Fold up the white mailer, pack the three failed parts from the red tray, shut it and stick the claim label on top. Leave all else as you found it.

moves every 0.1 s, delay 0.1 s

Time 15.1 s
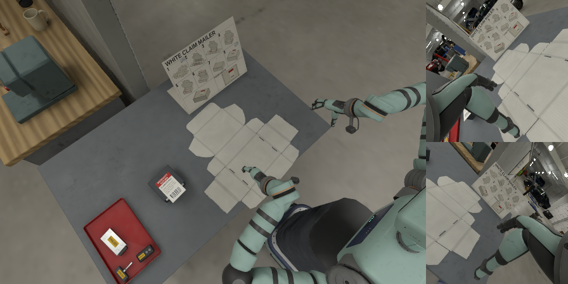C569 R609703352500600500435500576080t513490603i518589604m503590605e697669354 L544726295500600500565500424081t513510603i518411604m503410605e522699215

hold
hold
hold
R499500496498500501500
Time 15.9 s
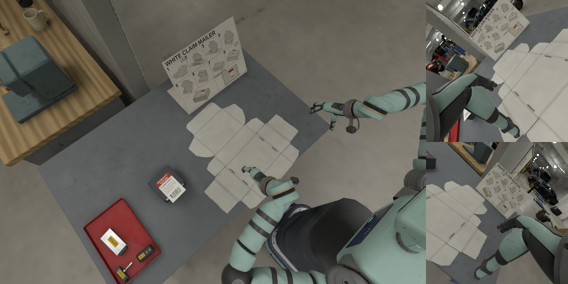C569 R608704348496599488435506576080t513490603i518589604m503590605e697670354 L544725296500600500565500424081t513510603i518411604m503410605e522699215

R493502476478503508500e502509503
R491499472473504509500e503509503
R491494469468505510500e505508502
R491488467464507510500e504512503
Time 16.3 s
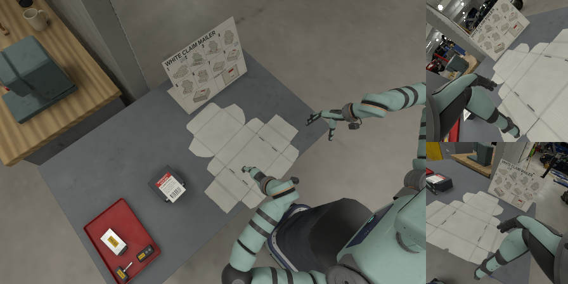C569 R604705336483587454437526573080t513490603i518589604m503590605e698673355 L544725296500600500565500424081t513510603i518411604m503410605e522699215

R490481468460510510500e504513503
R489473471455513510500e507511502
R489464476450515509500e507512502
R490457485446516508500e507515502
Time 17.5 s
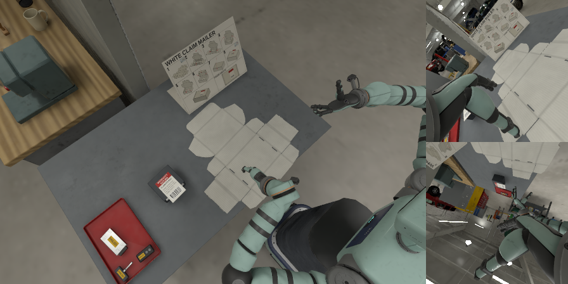C569 R592658351425435514441556442080t513490603i518589604m503590605e710687355 L544725296500600500565500424081t513510603i518411604m503410605e522699215

R513527563430519495500e510510498
R517540555432519494500e508510498
R520551544432520493500e505511499
R520559532431522493500e502507500
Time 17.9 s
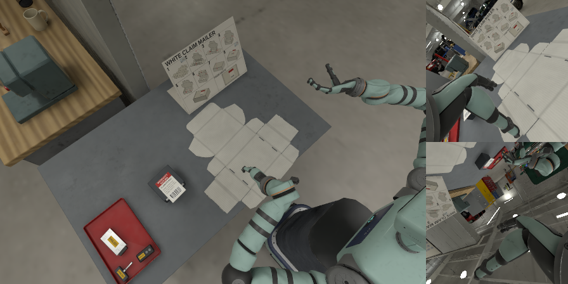C569 R598674379436496577424491436080t513490603i518589604m503590605e715691354 L544725296500600500565500424081t513510603i518411604m503410605e522699215

R518562520433525492500
R516557508440526491500
R515550498448526491500
R515542493456526490500
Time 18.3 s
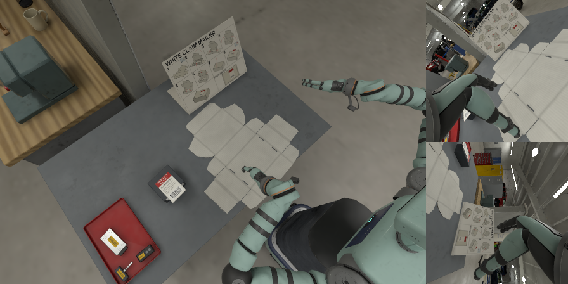C569 R607704387468574559407464495080t513490603i518589604m503590605e714693354 L544725296500600500565500424081t513510603i518411604m503410605e522699215

R516534490463525490500
R516527488469524490500e486502505
R515521487474522490500
R514517488479519491500
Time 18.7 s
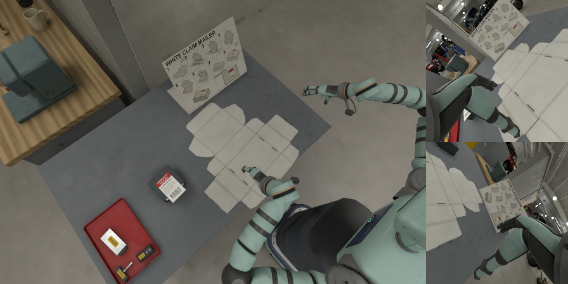C569 R614720381496598518411489544080t513490603i518589604m503590605e710693356 L544725296500600500565500424081t513510603i518411604m503410605e522699215

R512512489484516491500
R511508490487513492500e491502503
R509505493491510494500
R506503495494507496500
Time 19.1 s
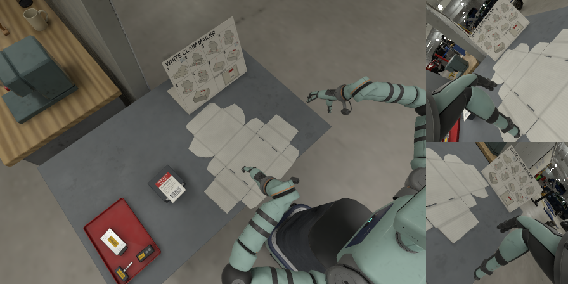C569 R620726376510599493424512563080t513490603i518589604m503590605e707692357 L544726296500600500565500424081t513510603i518411604m503410605e522699215

R503501496497504497500
hold
hold
R501498499500500500500
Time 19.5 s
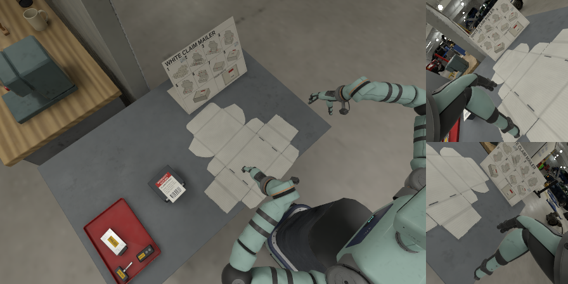C569 R621727375513598489428517567080t513490603i518589604m503590605e706691357 L544725296500600500565500424081t513510603i518411604m503410605e522699215

hold
R494503500499500500500 L495503500499499499500
R478514502499500499500 L479514502497498497500
R465522504499500498500 L466524504495497495500
R459526504498500498500 L462527504494497494500
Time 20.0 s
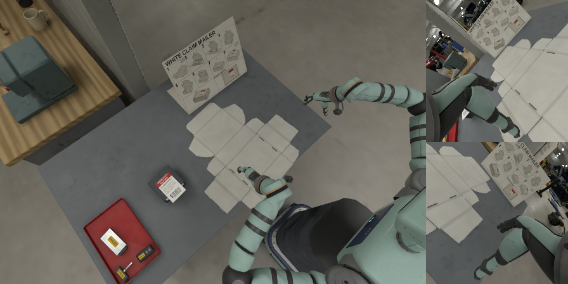C569 R615731376514598487428519567080t513490603i518589604m503590605e701694358 L538730296503600496567495426081t513510603i518411604m503410605e521701214

R459526503499500499500 L462527503494497495500
R461525503499500499500 L463526503495496495500
R462525503499500499500 L464526504495496495500
R462526503499500499500 L464527504495496495500
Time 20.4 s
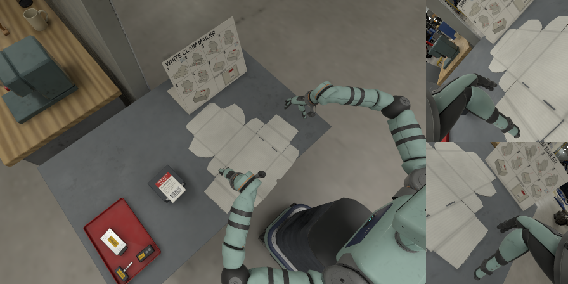C569 R597743378518597483429524566080t513490603i518589604m503590605e682702360 L521743298513598487570482430081t513510603i518411604m503410605e522708214

R467531503500500499500 L470532503495497496500
R479538502 L482538501
R492535500 L493534500
R499518499 L499517500
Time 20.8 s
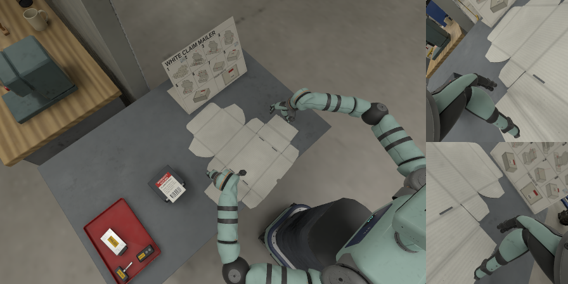C569 R585759379520596482429527565080t513490603i518589604m503590605e667710357 L510759299520596482570473434081t513510603i518411604m503410605e523716217

hold
R502499499
R501499499500500500500 L501498499500499500500
hold
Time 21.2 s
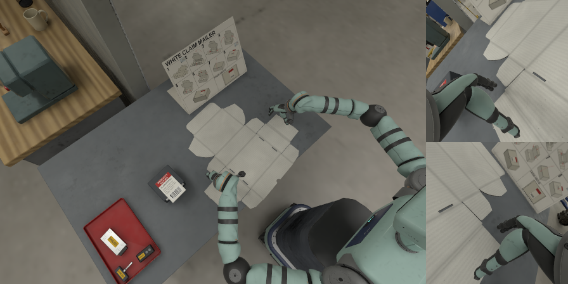C569 R585761379519597483429526566080t513490603i518589604m503590605e667713357 L510761299519597483571474434081t513510603i518411604m503410605e524718217

hold
hold
hold
R502497499 L502497499
R503497499 L502496499
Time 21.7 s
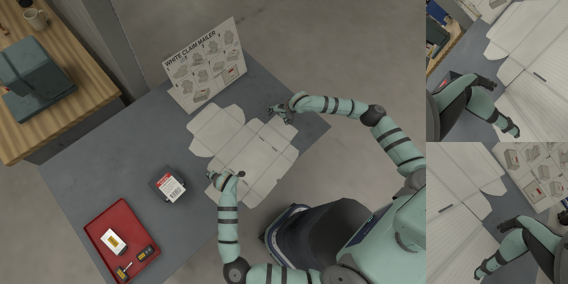C569 R585761379519597483429526566080t513490603i518589604m503590605e666713357 L510761299519597483571474435081t513510603i518411604m503410605e524718217

hold
hold
hold
R501509500 L501510500
R501519500 L501521501500501500500
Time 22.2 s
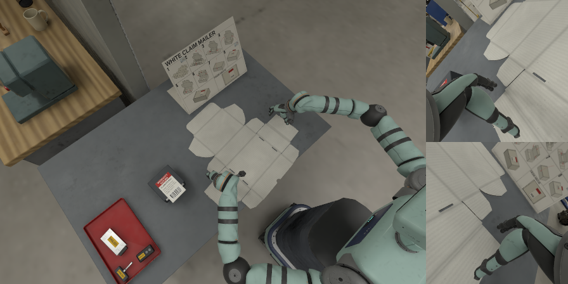C569 R585761379519597483429526566080t513490603i518589604m503590605e667712357 L510761299519597483571474435081t513510603i518411604m503410605e524718217

R501517500 L500519501
R502512500 L500512500
R502509499 L502508499
R502510499 L501510499
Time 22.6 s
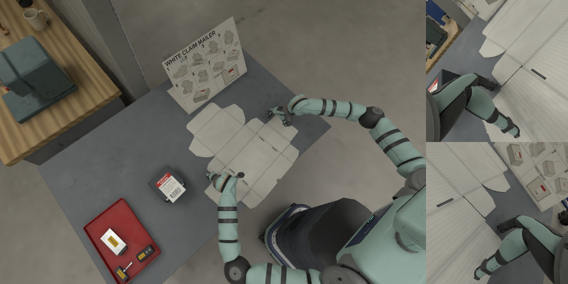C569 R585768379518597483429525566080t513490603i518589604m504589605e667716356 L510767300518597483571475434081t513510603i518411604m503411605e525722217

R501510500 L500510500
Rm500499502
Lm500500502
R501509500
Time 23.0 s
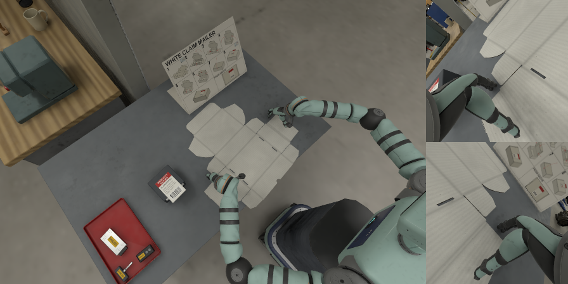C569 R585768379517597485428523566080t513490603i518589604m504590604e667717356 L510768300516597484571477434081t513510603i518411604m503411604e525723217

R501508500 L501507499
R502502499m500501503 L502502499m500498503
R503497498 L504497499
R504497497 L507497500
